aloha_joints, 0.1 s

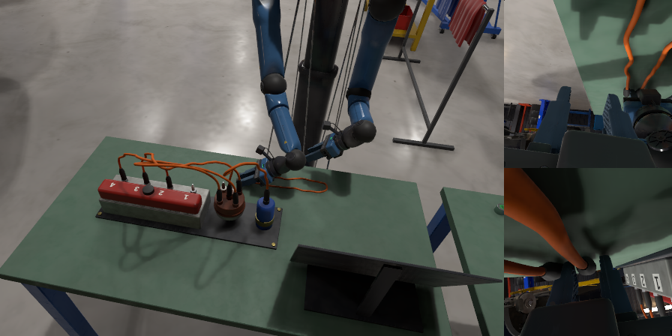R joints -36 27 48 -50 -98 -66, 527 -97 18, 22 -79 -57, 96 27 -1, 26. L joints 11 -10 115 47 -106 91, 371 113 97, 4 -71 -70, 100 1 5, 37. Torso joints 787. Base. Camera 1336 244 930, -67 -25 -70, -38 92 3
[0.194, -0.182, 2.014, 0.826, -1.851, 1.594, 0.39, -0.636, 0.473, 0.837, -0.881, -1.707, -1.152, 0.27, 0.787, 0.000, 0.000, 0.000]

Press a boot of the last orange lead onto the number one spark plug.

[0.193, -0.181, 2.013, 0.825, -1.850, 1.595, 0.39, -0.636, 0.476, 0.830, -0.880, -1.704, -1.150, 0.00, 0.786, 0.000, 0.000, 0.000]
